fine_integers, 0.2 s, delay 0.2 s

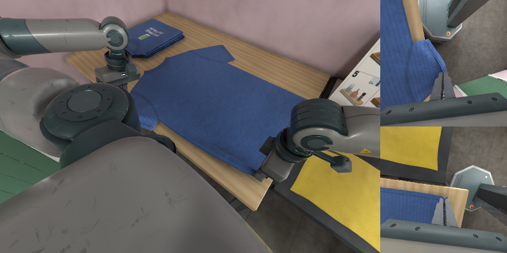R 357 54 37, 0 0 -100, -98 -21 0, 4. L 136 530 51, -29 -6 -96, -94 -20 29, 3. Base. Head 53 56. Camera 96 60 519, 34 45 -83, 79 -61 0
35702,5382,3686,24374,-19766,-11,395,13621,52982,5071,22557,-18227,-2750,333,0,0,0,9167,9712

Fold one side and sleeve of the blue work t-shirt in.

36944,5620,5045,24363,-19779,-13,134,16556,53573,10254,22533,-18216,-2771,319,-1,0,0,9167,9712
